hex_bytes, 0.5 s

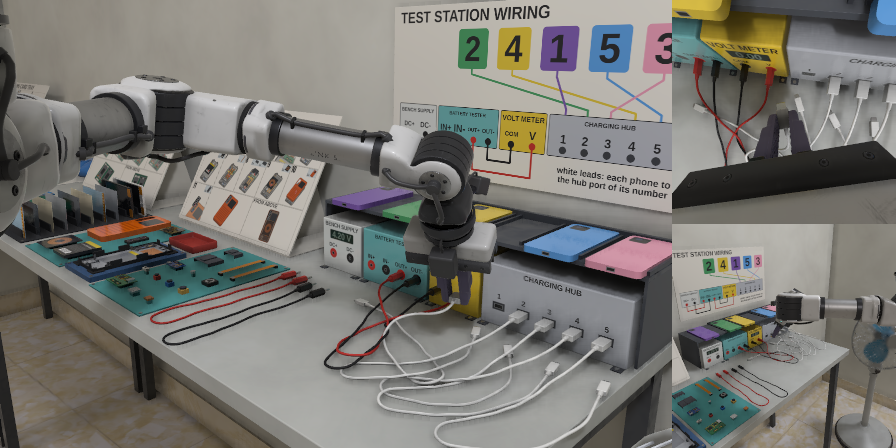R 164 337 831, 19 89 42, 91 1 -42, 15. Camera 407, 0 27 96, 100 1 0

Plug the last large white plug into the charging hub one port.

8C6963949618860B68FF6
